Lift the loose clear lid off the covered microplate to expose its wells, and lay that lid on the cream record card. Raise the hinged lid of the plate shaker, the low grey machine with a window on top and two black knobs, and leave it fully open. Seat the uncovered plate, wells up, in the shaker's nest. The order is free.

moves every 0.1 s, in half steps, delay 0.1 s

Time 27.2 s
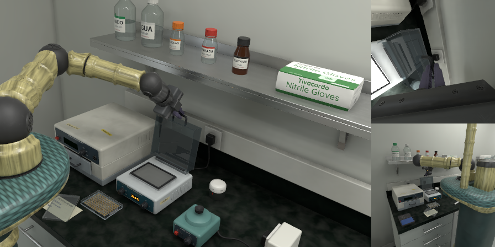C528 R502656562543571555546430555008e400600532

R500500500
hold
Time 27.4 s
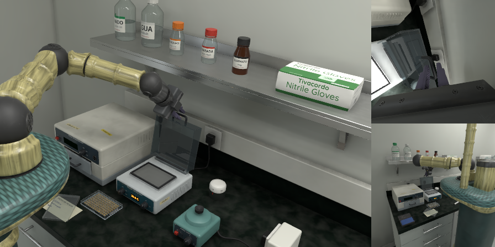C528 R502656562543571555545430555018e400600532

hold
hold
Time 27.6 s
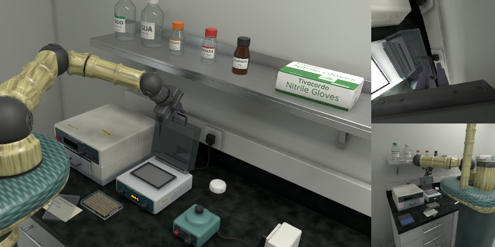C528 R502656562543571555545430555018e400600532

R498500500
R499498496500498498500
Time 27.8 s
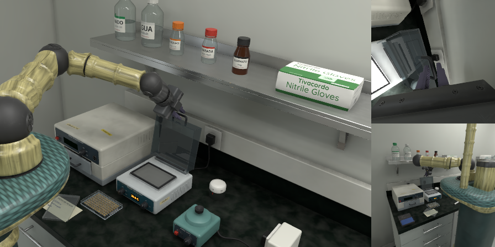C528 R502656562543571555545430555018e400600532

R497496495501496496500
R498498499
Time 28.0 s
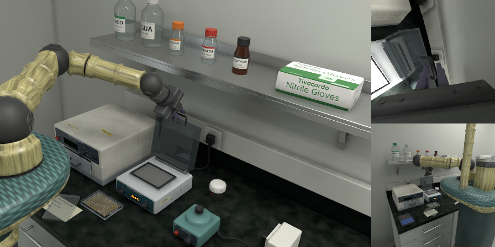C528 R503656561543571555545430556018e400600532

R499502504
R499502504
